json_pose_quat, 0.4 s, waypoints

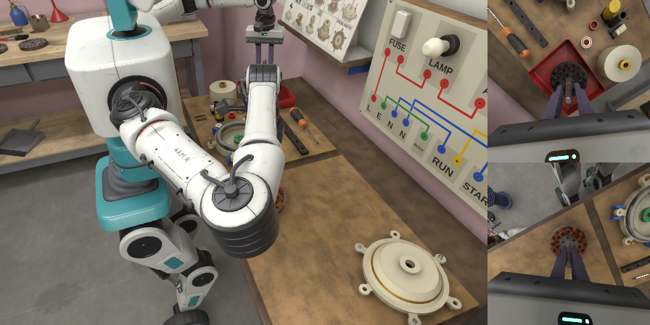R 287 -272 118, 1 1 -100, 59 81 1, 13. L 515 237 125, 0 0 -100, -85 52 0, 29. Base. Camera 68 -761 649, 25 70 -67, 94 -35 -2
{"right": {"position": [0.287, -0.272, 0.118], "rotation": [0.004, 0.311, 0.950, 0.005], "gripper": 0.013}, "left": {"position": [0.515, 0.237, 0.125], "rotation": [0.002, -0.490, 0.872, -0.001], "gripper": 0.029}, "base": [0.000, 0.000, 0.000]}

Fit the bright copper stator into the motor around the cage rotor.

{"right": {"position": [0.286, -0.273, 0.124], "rotation": [0.003, 0.311, 0.950, 0.003], "gripper": 0.000}, "left": {"position": [0.514, 0.237, 0.130], "rotation": [0.001, -0.503, 0.864, -0.002], "gripper": 0.040}}
